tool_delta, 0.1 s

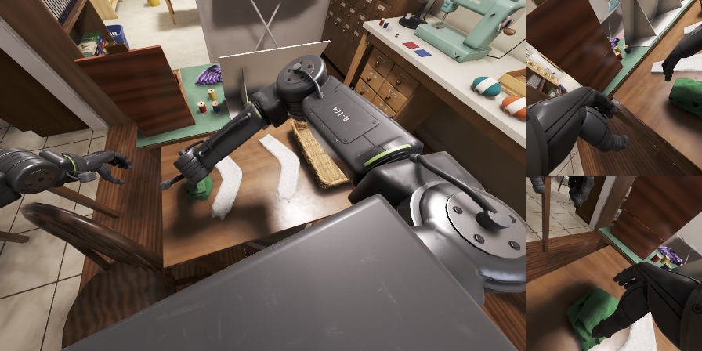R -241 524 300, -13 99 -7, -48 0 88, 79, tips 12 -6 104, 18 85 105, 3 86 105, -11 87 103, -23 83 88. L -412 455 273, 10 99 1, 1 1 -100, 40, tips 12 -13 104, 17 -65 105, 3 -65 105, -10 -66 102, -23 -68 91. Base. Head -25 59. Camera 606, 0 86 51, 100 0 0

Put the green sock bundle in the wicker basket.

R499504500500500500501t500496499i500504499m500503500r500504500l500503498 L500500500500500500501t500500500m500500500r500500500l500500500 B500500500 E500500
